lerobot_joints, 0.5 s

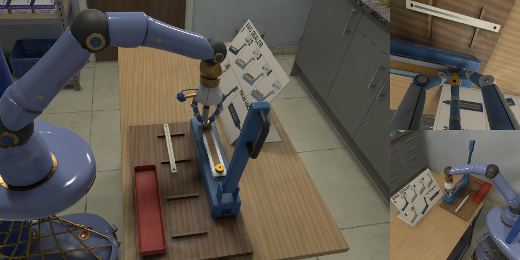R joints -29 39 5 75 -4 67 -61, 524 289 107, -1 -1 -100, -10 100 -1, 19, tips 0 -17 146, 14 7 145, -17 10 146. Torso joints 456. Base. Camera 620 -518 818, -11 72 -68, 97 21 7
{"j1.pos": -28.7, "j2.pos": 38.8, "j3.pos": 5.3, "j4.pos": 75.3, "j5.pos": -3.8, "j6.pos": 66.6, "j7.pos": -61.1, "grip.pos": 13, "thumb_x.pos": 0.0, "thumb_y.pos": -16.5, "thumb_z.pos": 146.4, "index_x.pos": 13.7, "index_y.pos": 7.2, "index_z.pos": 145.5, "middle_x.pos": -17.3, "middle_y.pos": 10.0, "middle_z.pos": 146.0, "t1.pos": 456.2, "forward.pos": 0.0, "left.pos": 0.0, "turn_left.pos": 0.0}

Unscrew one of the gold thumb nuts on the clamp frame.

{"j1.pos": -20.0, "j2.pos": 40.2, "j3.pos": 19.7, "j4.pos": 74.8, "j5.pos": -13.7, "j6.pos": 67.7, "j7.pos": -118.1, "grip.pos": 3, "thumb_x.pos": 0.0, "thumb_y.pos": 6.4, "thumb_z.pos": 133.5, "index_x.pos": -11.9, "index_y.pos": -5.8, "index_z.pos": 127.7, "middle_x.pos": 9.0, "middle_y.pos": -8.6, "middle_z.pos": 127.0, "t1.pos": 456.3, "forward.pos": 0.2, "left.pos": 0.2, "turn_left.pos": 0.0}
